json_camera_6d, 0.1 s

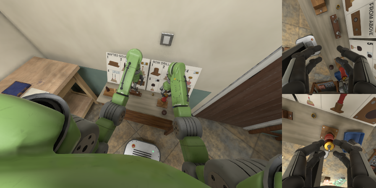R 200 -2 740, 0 53 85, 100 -3 2, 21, tips 19 -18 146, 18 18 146, -18 19 146, -18 -18 147. L -33 -63 708, 0 53 85, 56 -70 44, 39, tips 18 28 147, 18 -27 147, -18 -27 147, -18 27 147. Base. Camera 806, 0 -53 -85
{"right": {"position": [0.200, -0.002, 0.740], "rotation": [-0.037, -0.846, 0.532, 0.999, -0.032, 0.018], "gripper": 0.021, "thumb": [0.019, -0.018, 0.146], "index": [0.018, 0.018, 0.146], "middle": [-0.018, 0.019, 0.146], "ring": [-0.018, -0.018, 0.147]}, "left": {"position": [-0.033, -0.063, 0.708], "rotation": [-0.827, -0.480, 0.292, 0.561, -0.703, 0.437], "gripper": 0.039, "thumb": [0.018, 0.028, 0.147], "index": [0.018, -0.027, 0.147], "middle": [-0.018, -0.027, 0.147], "ring": [-0.018, 0.027, 0.147]}, "base": [0.000, 0.000, 0.000]}

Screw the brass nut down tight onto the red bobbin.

{"right": {"position": [0.201, 0.003, 0.750], "rotation": [-0.037, -0.850, 0.526, 0.999, -0.033, 0.018], "gripper": 0.017, "thumb": [0.019, -0.017, 0.146], "index": [0.018, 0.014, 0.145], "middle": [-0.018, 0.016, 0.145], "ring": [-0.018, -0.014, 0.146]}, "left": {"position": [-0.033, -0.063, 0.708], "rotation": [-0.827, -0.480, 0.292, 0.561, -0.703, 0.437], "gripper": 0.040, "thumb": [0.018, 0.028, 0.147], "index": [0.018, -0.028, 0.147], "middle": [-0.018, -0.028, 0.146], "ring": [-0.018, 0.028, 0.147]}, "base": [0.000, 0.000, 0.000]}
